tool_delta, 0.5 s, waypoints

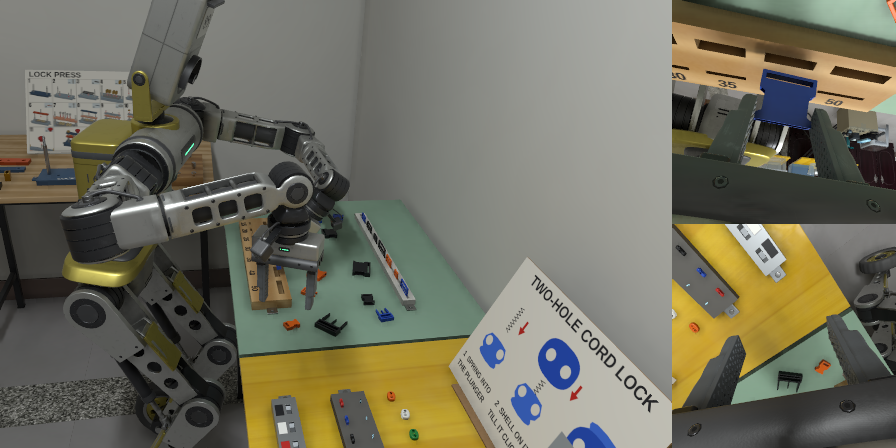R -46 568 831, 0 100 -1, -98 0 21, 70. L -90 706 1233, -58 80 -17, 21 -5 -98, 46. Base. Camera 790, 3 45 89, 100 -7 0

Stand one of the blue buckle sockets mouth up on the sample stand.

R500500500 L505501506499500501490 B500500500
